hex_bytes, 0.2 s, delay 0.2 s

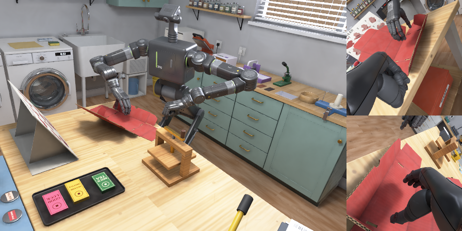R -236 684 1350, -5 99 -10, 83 -2 -55, 81, tips 15 -2 125, 21 94 126, 4 95 125, -12 97 122, -28 97 106. L 30 684 1298, -27 96 0, 96 27 2, 0, tips 21 -44 80, 18 -48 125, 6 -44 74, -10 -40 66, -22 -39 59. Base. Camera 1522, 4 46 89, 100 -10 0

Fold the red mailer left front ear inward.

8117FF87680080080021E80077F7F08008367F37FC82980080080080080D7E680D8787328A282582F8B3FFF800800800800800800800800800800800800800800800800800800
